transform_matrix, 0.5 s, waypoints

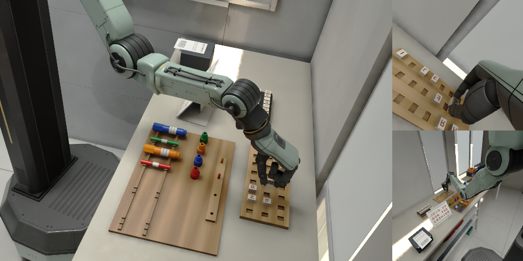R 789 -160 65, 2 -10 -99, 99 14 0, 4, tips 19 40 149, 21 74 150, 8 52 80, -14 49 72. Base. Camera 767 -869 805, -20 72 -67, 93 36 11
matrix: -0.138 0.990 0.016 0.789 0.985 0.139 -0.101 -0.160 -0.103 0.002 -0.995 0.065; gripper: 0.004; thumb: 0.019 0.040 0.149; index: 0.021 0.074 0.150; middle: 0.008 0.052 0.080; ring: -0.014 0.049 0.072
base: 0.000 0.000 0.000

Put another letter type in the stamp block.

matrix: -0.553 0.831 0.061 0.752 0.827 0.557 -0.083 -0.058 -0.102 0.004 -0.995 0.084; gripper: 0.000; thumb: 0.021 0.053 0.145; index: 0.023 0.063 0.146; middle: 0.008 0.053 0.077; ring: -0.014 0.051 0.068
